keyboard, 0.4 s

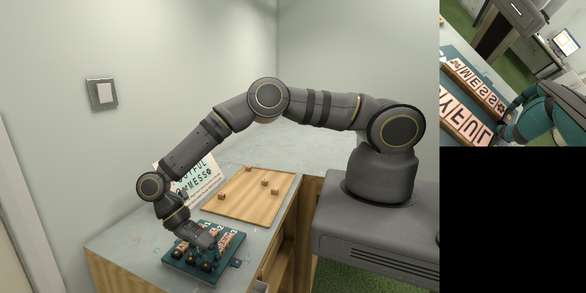R -61 417 412, 2 100 0, 86 -2 -51, 18, tips 13 18 104, 13 60 105, 6 38 53. Base. Camera 452, -2 31 95, 100 7 0

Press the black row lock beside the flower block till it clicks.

> r11 w2 index 0 1 0 middle -1 0 5
